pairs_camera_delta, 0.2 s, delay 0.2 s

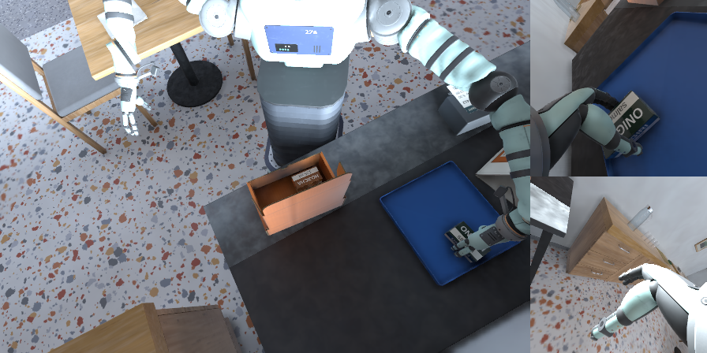R -393 -180 943, 9 45 89, -26 87 -42, 81, tips 13 -10 103, 18 89 104, 4 90 105. L 553 176 807, 23 30 93, 81 -58 -2, 70, tips 13 2 105, 18 -81 105, 3 -80 105. Base. Camera 1682, -12 -38 -92

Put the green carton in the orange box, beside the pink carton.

R: position x=+0 y=+0 z=+0 rotation rx=+0.0 ry=+0.1 rz=+0.0 thumb thumb_x=+0 thumb_y=+0 thumb_z=+0 middle middle_x=+0 middle_y=+0 middle_z=+0 | L: position x=+0 y=+0 z=+0 grip=-30 thumb thumb_x=+1 thumb_y=-24 thumb_z=-1 index index_x=+0 index_y=+16 index_z=+0 middle middle_x=+0 middle_y=+12 middle_z=+0 | base forward=+0 left=+0 turn_left=+0.0
